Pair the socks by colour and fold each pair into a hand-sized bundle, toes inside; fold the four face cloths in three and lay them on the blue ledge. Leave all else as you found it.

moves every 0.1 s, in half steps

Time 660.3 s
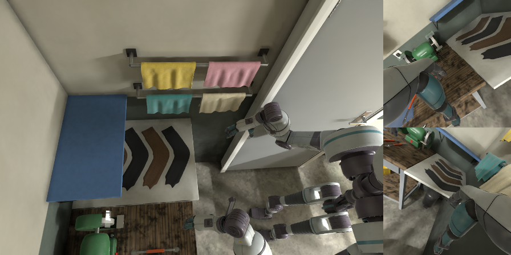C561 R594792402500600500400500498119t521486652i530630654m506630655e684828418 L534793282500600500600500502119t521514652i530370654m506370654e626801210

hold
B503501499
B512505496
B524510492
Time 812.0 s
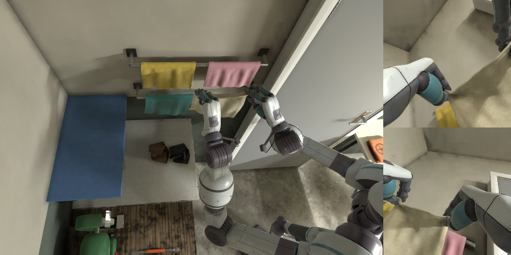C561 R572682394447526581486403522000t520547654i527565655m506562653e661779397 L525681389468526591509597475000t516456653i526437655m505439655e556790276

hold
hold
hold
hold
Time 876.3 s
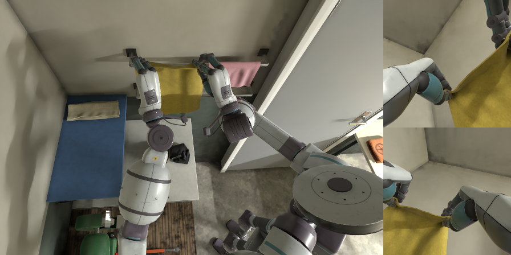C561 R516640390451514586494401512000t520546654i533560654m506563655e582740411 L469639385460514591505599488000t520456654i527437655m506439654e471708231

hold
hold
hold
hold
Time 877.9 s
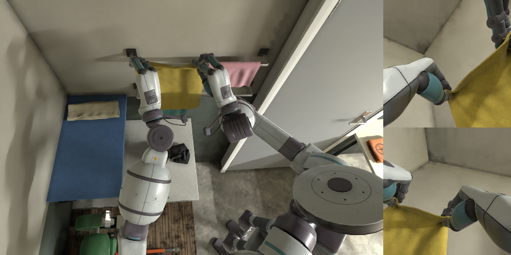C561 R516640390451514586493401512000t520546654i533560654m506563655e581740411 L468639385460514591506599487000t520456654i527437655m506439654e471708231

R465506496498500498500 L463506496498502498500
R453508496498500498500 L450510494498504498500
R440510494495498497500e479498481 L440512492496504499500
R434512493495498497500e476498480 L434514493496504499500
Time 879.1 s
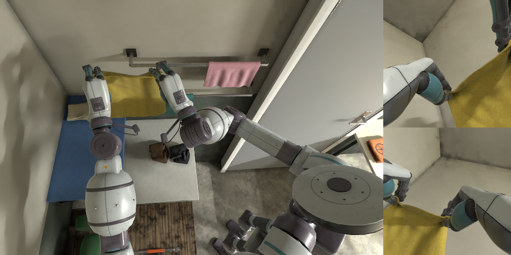C561 R478650386450523584488403520000t520546654i533560654m506562655e568741397 L431649382468523592508597478000t520456654i527437655m506439653e471711226

R438532502e489508484 L438530502498504498500
R438530502498498500500e489506484 L438530502
R440532502498498500500e492496489 L438534502498502500500
R438536502e499482504 L438536502498502500500
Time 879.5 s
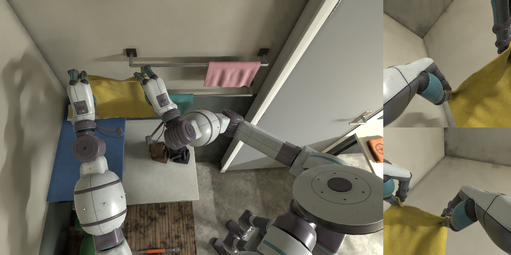C561 R467656387450524583488403521000t520546654i533560654m506562655e565742394 L419655382470524592508597477000t520456654i527437655m506439653e471714229

R440534504500498500500e498480502 L438534502500504500500
R440536506498498498500e498480500 L438538506500504498500
R440536506e496474501 L438534506
R442534506e493480497 L442536506498502500500
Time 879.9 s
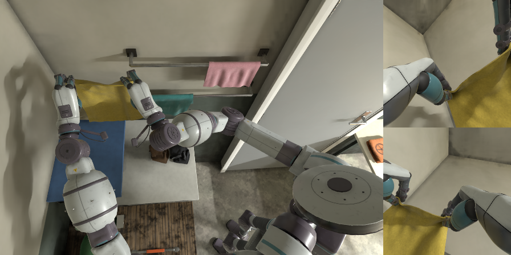C561 R452665388449525582487403521000t520546654i533560654m506562655e565737394 L405663383473525593507597476000t520456654i527437655m506439653e470717235

R442538506498496498500e494478499 L442540504498504500500
R442534504e495472497 L442536504
R442536506e496464499 L442536506500502500500
R444538505500498500500e496456499 L443540510500502500500
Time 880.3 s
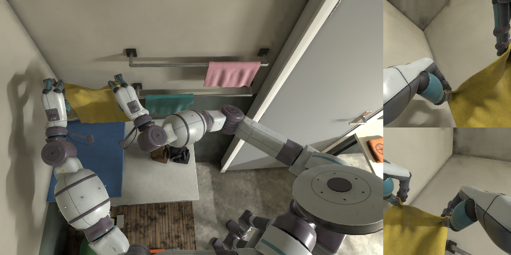C561 R440673389448526582486403522000t520546654i533560654m506562655e563731393 L392671384475526593506597475000t520456654i527437655m506439653e470719242

R444542507e496452499 L443544510
R444538507500496500500e495450495 L445538509500502500500
R453536508e494460491 L451536508
R461530507e492468489 L459532509500502500500
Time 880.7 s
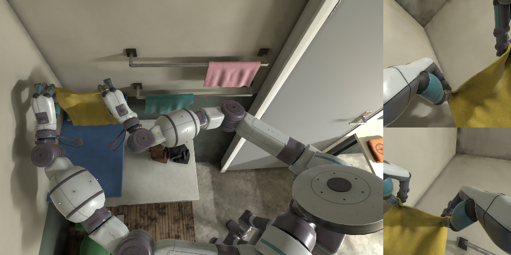C561 R428681391448525581486403521000t520546654i533560654m506562655e562722391 L381680386477526594506597475000t520456654i527437655m506439653e470720254

R472524505e492474489 L471522507
R480518503e495484493 L479520506
R490506502e497490496
L498504500
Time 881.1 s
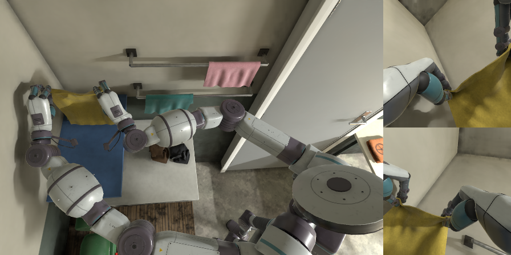C561 R424685392447525581486403521000t520546654i533560654m506562655e560718389 L376684388478526594506597475000t520456654i527437655m506439653e471720261

hold
hold
hold
hold
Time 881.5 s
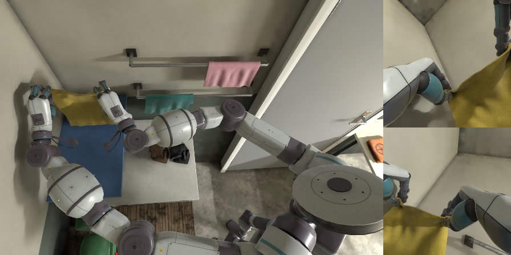C561 R424685392447526581486403522000t520546654i533560654m506562655e560718389 L376684387477526594506597475000t520456654i527437655m506439653e471720261

L500500502
L500500502
hold
hold
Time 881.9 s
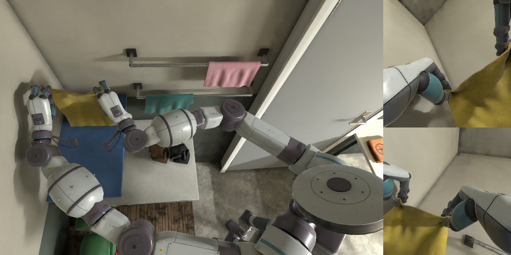C561 R424685392447526581486403522000t520546654i533560654m506562655e560718389 L376684388478526594506597475000t520456654i527437655m506439653e471720261

hold
hold
hold
hold
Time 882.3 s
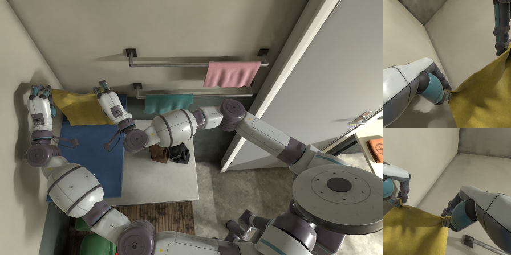C561 R424685392447526581486403522000t520546654i533560654m506562655e560718389 L376684388477526594506597475000t520456654i527437655m506439653e471720261

hold
hold
hold
hold
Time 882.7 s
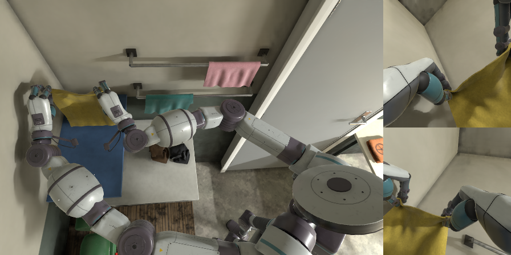C561 R424685392447526581486403522000t520546654i533560654m506562655e560718389 L376684388477526594506597475000t520456654i527437655m506439653e471720261

hold
hold
hold
hold
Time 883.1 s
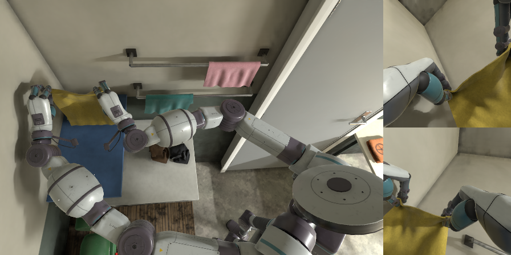C561 R424685392447526581486403522000t520546654i533560654m506562655e560718389 L376684388477526594506597475000t520456654i527437655m506439653e471720261

hold
hold
hold
hold
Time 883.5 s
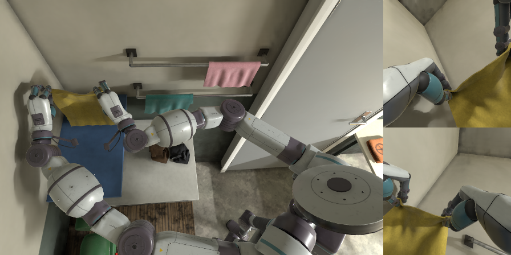C561 R424685392447526581486403522000t520546654i533560654m506562655e560718389 L376684388477526594506597475000t520456654i527437655m506439653e471720261

hold
hold
hold
hold
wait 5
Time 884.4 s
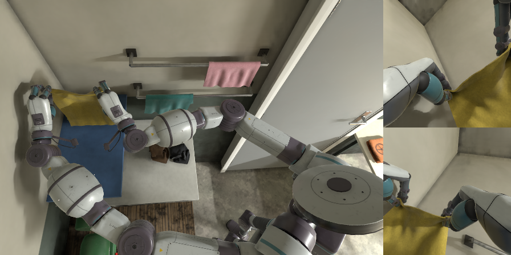C561 R424685392447526581486403522000t520546654i533560654m506562655e560718389 L376684388477526594506597475000t520456654i527437655m506439653e471720261

hold
hold
hold
hold
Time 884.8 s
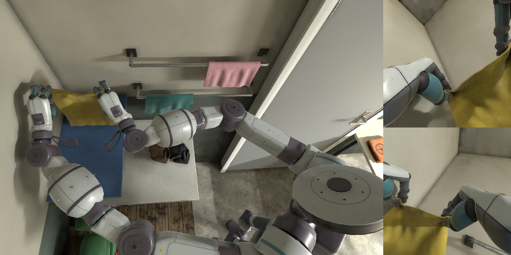C561 R424685392447526581486403522000t520546654i533560654m506562655e560718389 L376684388477526594506597475000t520456654i527437655m506439653e471720261

hold
hold
hold
hold
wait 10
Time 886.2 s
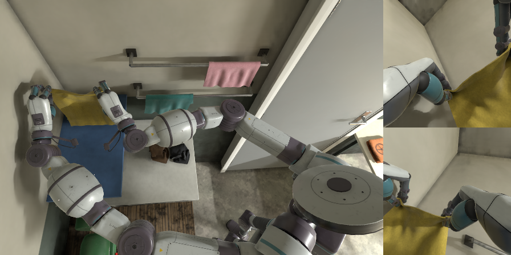C561 R424685392447526581486403522000t520546654i533560654m506562655e560718389 L376684388477526594506597475000t520456654i527437655m506439653e471720261

hold
hold
hold
hold
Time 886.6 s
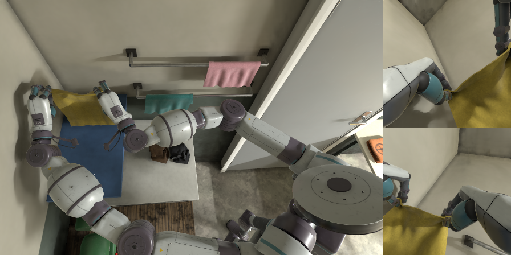C561 R424685392447526581486403522000t520546654i533560654m506562655e560718389 L376684388477526594506597475000t520456654i527437655m506439653e471720261

hold
hold
hold
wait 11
R499502504e502492502 L499502504
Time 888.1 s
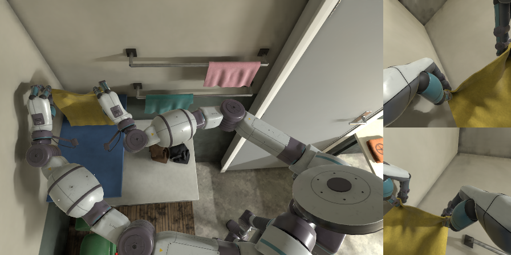C561 R424685392447526581486403522000t520546654i533560654m506562655e560718389 L376684388477526594506597475000t520456654i527437655m506439653e471720261

R497506509e505486505 L500506510
R498510514e505486507 L501512516
R499520518e508490509 L499518516
R498522514e508484509 L498522514
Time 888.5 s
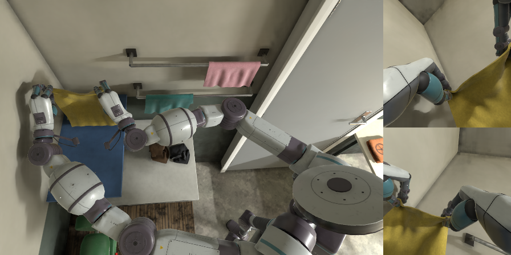C561 R423688394447526581486403521000t520546654i533560654m506562655e561716391 L376686390478526594506597475000t520456654i527437655m506439653e471721264

R499524508498500498500e507480507 L499526508498500500500
R500528500495500497500e503492504 L498532500496500499500
R501522492495500497500e500502500 L499520492496500499500
R501520482495500497500e497506494 L501518482494500499500
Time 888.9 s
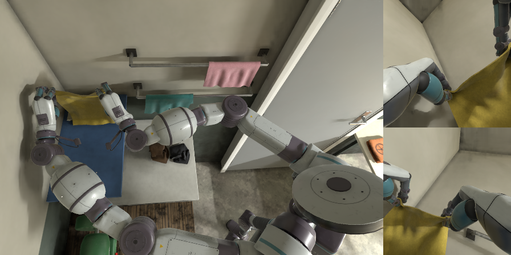C561 R423693395447528580485404523000t520546654i533560654m506562655e562714392 L376692391478528593506596473000t520456654i527437655m506439653e471723263

R502518473493500497500 L504518473494502499500
R503514467493500497500 L505514467496502499500
R502516465495500497500 L503516467495500497500
R503516469495500497500 L501516469493500497500
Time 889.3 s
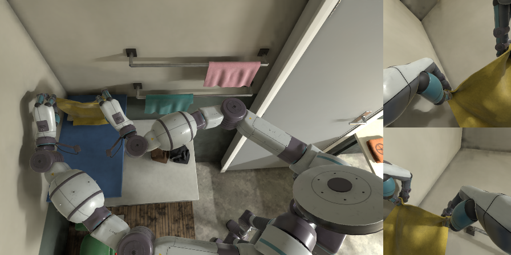C561 R424697389448532579483405527000t520546654i533560654m506562655e561715390 L376695385478532592507595469000t520456654i527437655m506439653e470724255

R502518473495500497500 L502518473494500499500
R502520477495500497500 L504520475494500499500
R502520475495500497500 L504520477494502499500
R502518475495500497500 L502516473496502499500
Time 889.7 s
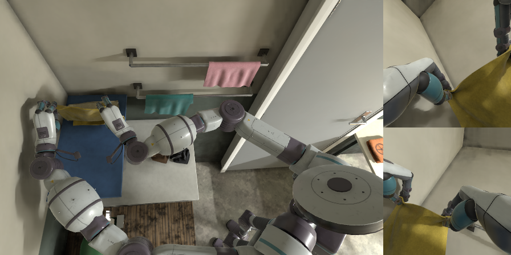C561 R424701383448536578481407530000t520546654i533560654m506562655e559718388 L377699379479536591508593465000t520457654i527437655m506439653e470725247

R502520475495502497500 L502518475496500499500
R502522477495502497500e492502489 L502524475494500499500
R502520475495500497500 L502520477494500499500
R502518477495500497500 L502518475494500499500
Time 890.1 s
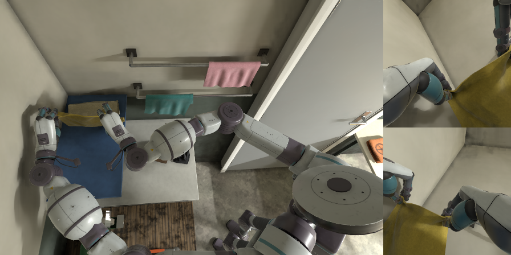C561 R425705378450539577479408533000t520546654i533560654m506562655e558719386 L377704374479540589509592462000t520457654i527437655m506439653e470725241

R502520477495500497500 L502520477494500499500
R502520475495500497500 L502522477496502499500
R500522478495500497500 L502522477495502497500
R501522482495500497500 L501520480496500499500
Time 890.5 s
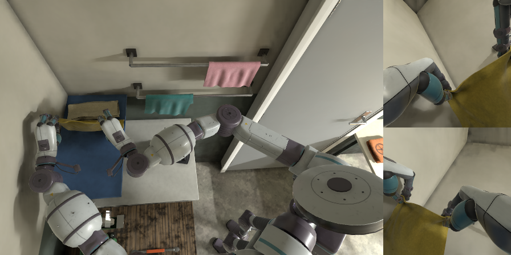C561 R425710373450543575477410536000t520546654i533560654m506562655e557721384 L378709369480543588510590458000t520457654i527437655m506439653e470726235

R501518484495500497500 L501514484496500499500
R502512488 L502514489496500499500
R501508492 L501508494
L499506496
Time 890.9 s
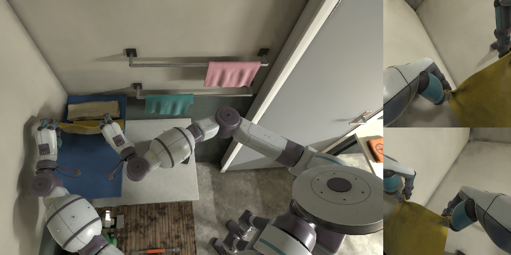C561 R426713370451545575475411538000t520546654i533560654m506562655e556723382 L378711366480545587511589456000t520457654i527437655m506439653e470726232

L500502498
hold
hold
hold
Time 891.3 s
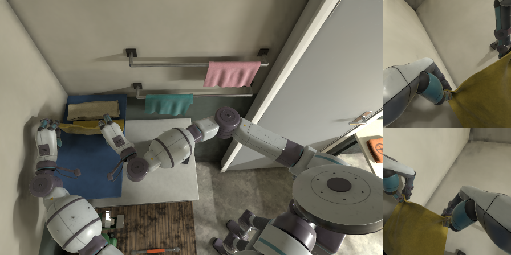C561 R426713370451545575475411538000t520546654i533560654m506562655e556723382 L378712366480545587511589456000t520457654i527437655m506439653e470726232

hold
L500498500
hold
hold
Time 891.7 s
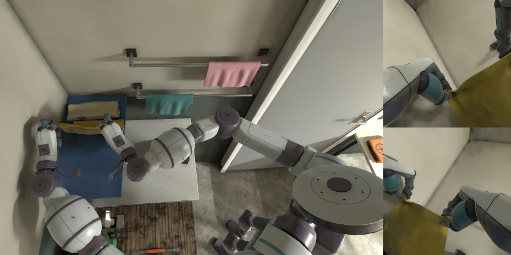C561 R426713370451545575475411538000t520546654i533560654m506562655e556723382 L378711366480545587511589456000t520457654i527437655m506439653e470726232

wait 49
R499500504498500498500 L501500504
R499502508 L500500510498500500500
R499502516 L499502516
R500504522498500498500 L498504523496500499500
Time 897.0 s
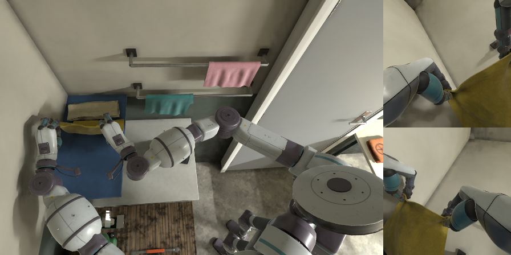C561 R425713372451546574475411538000t520546654i533560654m506562655e556723383 L378711368480546587510589455000t520457654i527437655m506439653e470725234

R498506527e508494511 L498508527
R497508529496500499500e508480513 L499506529496500499500
R497508529496500499500e509472515 L497510529
R498510527495500497500e509482515 L497512529496500501500
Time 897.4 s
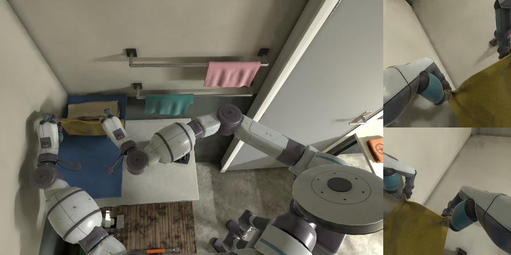C561 R425715378452548573474412541000t520546654i533560654m506562655e558720386 L378713374481548585511587453000t520457654i527437655m506439653e470724240

R498512527 L496512527494498501500
R496512527495500497500 L498510525494498499500
R498516525495500497500 L500516524496500499500
R498516525495500497500 L498518523496500499500
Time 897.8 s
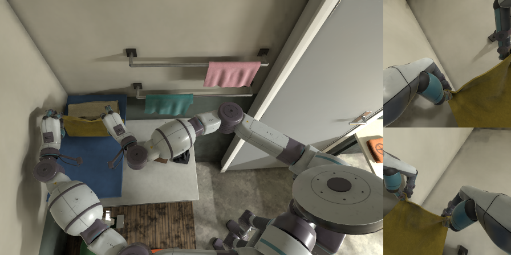C561 R424718383453551572472414543000t520546654i533560654m506562655e559721388 L377716379480551583512586450000t520457654i527437655m506440653e470723245

R498520523495500497500 L498520523494500499500
R498522523495500497500 L498520523494500499500
R498522523495498497500 L498522523494500499500
R497522521495498497500 L498522523496500499500
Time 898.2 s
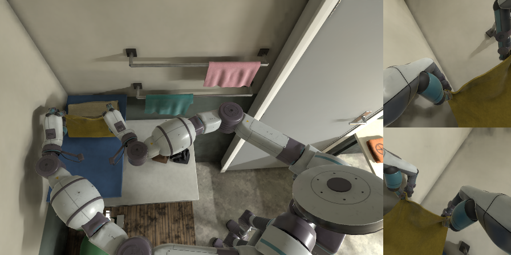C561 R424723388454555570470416546000t520546654i533560654m506562655e560723390 L377721384481555581512584446000t520457654i527437655m506440653e470723251

R497520521496500499500e505504507 L497520521496498499500
R497522521496500499500 L500522522494498499500
R498520523495500497500 L500522522494500499500
R500522522495500497500 L497520521494500499500
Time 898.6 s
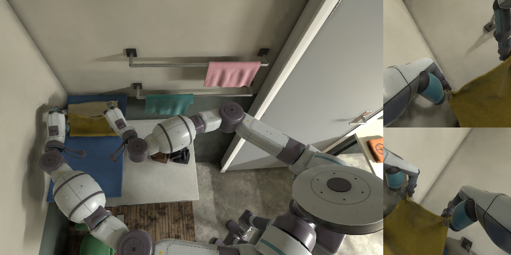C561 R423727392455558568468418548000t520546654i533560654m506562655e562725391 L376726388481558579513581443000t520457654i527437655m506440653e470723256

R498522523495500497500 L498522523494500499500
R498522523495500497500 L498520523494500499500
R497520521495500497500 L497522521494500499500
R497520519495500497500 L497520521496500499500
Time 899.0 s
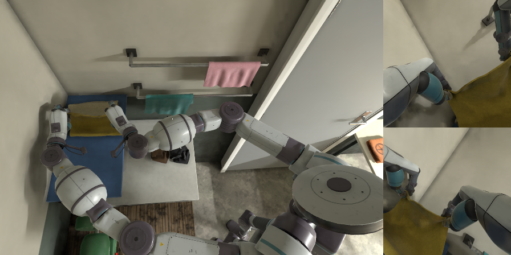C561 R423732397457561566466421551000t520546654i533560654m506562655e562727392 L376730393482562577514579440000t520457654i527437655m506440653e471722263

R499518516495500497500 L499520518496500499500
R498516514496500499500 L499516516496500499500
R498512512496500499500 L498510511496498499500
R500510510 L499508508
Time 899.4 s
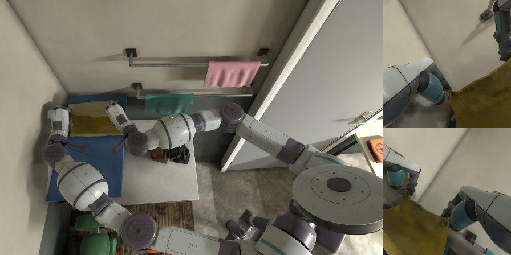C561 R423735400458564564465423554000t520546654i533560654m506562655e563729393 L375734396483564575515577438000t520457654i527437655m506440653e472723268

Re503494504
L500502500
hold
hold
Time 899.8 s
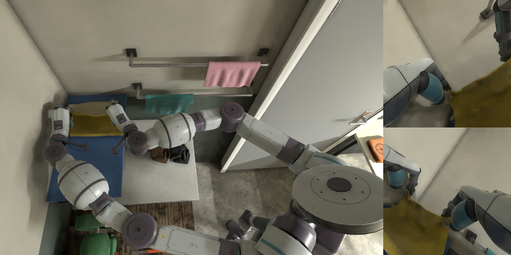C561 R423736401458564564465423554000t520546654i533560654m506562655e563728393 L375734397482564575515577438000t520457654i527437655m506440653e472723269

hold
hold
hold
hold
hold
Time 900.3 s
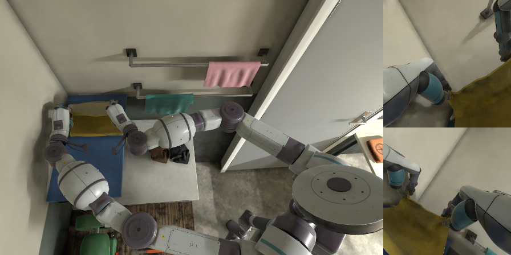C561 R423736401458564564465423554000t520546654i533560654m506562655e563728393 L375734397482564575515577438000t520457654i527437655m506440653e472723269

hold
hold
hold
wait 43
R500504500500500498500 L500504500498500500500
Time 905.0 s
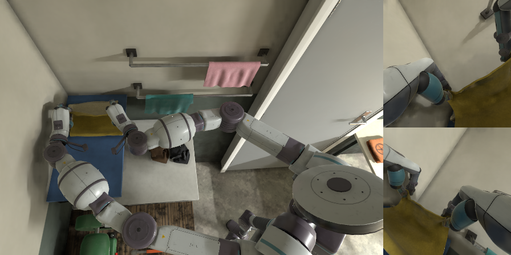C561 R423736401458564564465423554000t520545654i533560654m506562655e563728393 L375734396482564575515577438000t520457654i527437655m506440653e472723269

R500510500498500498500 L500510500496500499500
R500516500495500497500 L500514502496500499500
R498518500493500497500 L500518500494500499500
R498516498493500495500 L500518498491500497500
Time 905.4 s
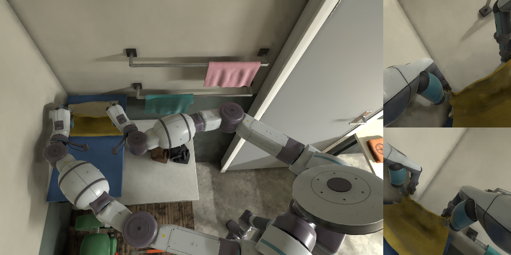C561 R423739401459567562464426556000t520545654i533560654m506562655e563729393 L375737397483567572515574435000t520457654i527437655m506440653e472723269

R499514494491500495500 L499514494489500498500
R502510486491500495500 L502512486489500498500
R502510477491500493500e495484495 L504510477489500498500
R503506469493500493500e495468493 L503508469489500498500
